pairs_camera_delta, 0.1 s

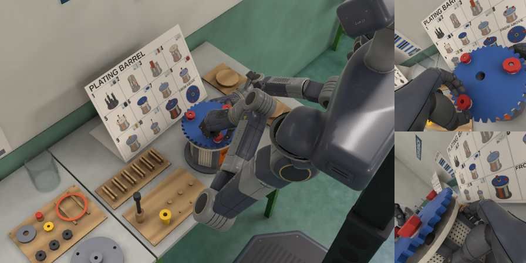R 56 -25 1608, -25 84 -49, -97 -21 14, 87, tips 15 -7 124, 20 94 126, 4 94 126, -13 94 122, -28 91 108. L 63 10 1455, -2 62 79, 93 30 -22, 35, tips 15 -22 124, 24 -71 125, 6 -72 126, -10 -40 66, -22 -39 59. Base. Camera 1331, 2 -62 -78

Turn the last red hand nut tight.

R: position x=+0 y=+0 z=+0 rotation rx=-0.1 ry=+0.1 rz=-0.1 grip=-15 thumb thumb_x=+1 thumb_y=+29 thumb_z=+3 index index_x=-1 index_y=-19 index_z=+1 middle middle_x=+0 middle_y=-7 middle_z=-1 ring ring_x=+1 ring_y=-4 ring_z=+0 little little_x=+0 little_y=+0 little_z=+1 | L: position x=+0 y=+0 z=+1 rotation rx=+0.1 ry=-3.4 rz=-4.3 grip=-1 thumb thumb_x=-1 thumb_y=+0 thumb_z=+0 index index_x=+0 index_y=+1 index_z=+0 ring ring_x=+0 ring_y=+0 ring_z=+0 little little_x=+0 little_y=+0 little_z=+0 | base forward=+0 left=+0 turn_left=+0.0
